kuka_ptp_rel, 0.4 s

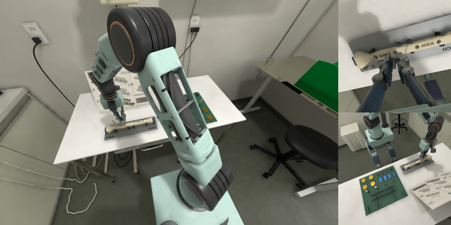R joints -26 33 10 96 -6 51 38, 464 285 879, 0 2 -100, 0 -100 -2, 12. Torso joints 289. Base. Camera -5 115 1422, 62 -16 -76, -26 -97 0

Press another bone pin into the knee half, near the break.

PTP_REL {A1 -0.05, A2 1.30, A3 -0.16, A4 0.39, A5 -0.08, A6 -1.59, A7 0.00}
GRIP(0.0)
